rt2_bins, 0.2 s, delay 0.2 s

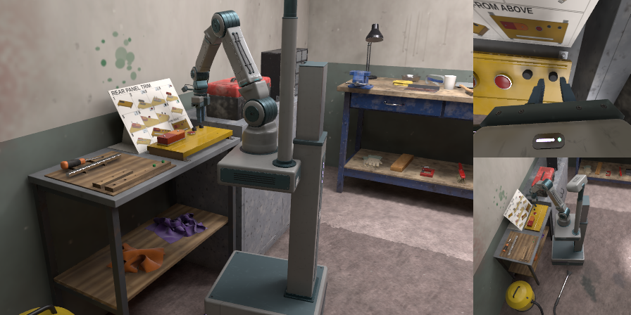R 426 -247 934, 0 0 -100, -3 -100 0, 31. Base. Camera -361 1606 1433, 29 -90 -33, -95 -31 0

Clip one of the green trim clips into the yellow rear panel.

0 126 160 135 129 129 131 184 128 128 128
